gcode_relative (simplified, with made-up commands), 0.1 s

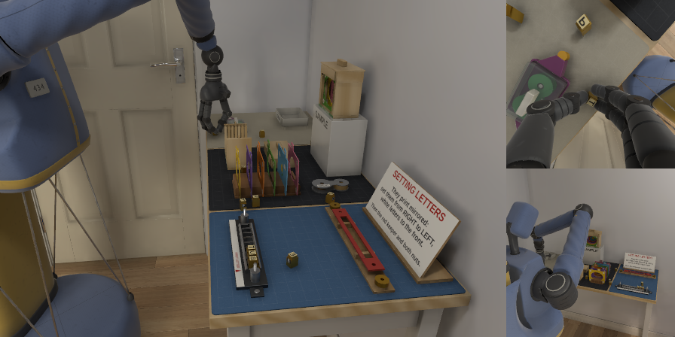R 560 342 31, 1 0 -100, -73 -69 -1, 6, tips 0 -16 175, 15 10 175, -15 17 178. Base. Camera 792 -1012 481, -6 91 -41, 100 7 0

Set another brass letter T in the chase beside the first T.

G91 G1 X-3.8 Y-10.1 Z8.4 A0.0 B0.0 C-1.9 S0.0
